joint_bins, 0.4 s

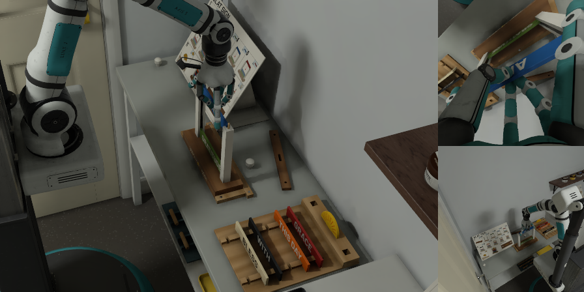R joints -8 13 116 -1 51 4, 513 62 246, 1 -1 -100, 100 8 1, 4, tips 0 -10 146, 100 -33 140, 6 8 146, -6 8 147, -89 -29 145. Torso joints 667. Base. Camera 55 -1212 1360, 26 68 -69, 95 -32 4

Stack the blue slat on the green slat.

128 155 136 128 92 129 0 127 128 128 128 128 128 127 128 127 129 129 128 128 128 128 128 128 128 128
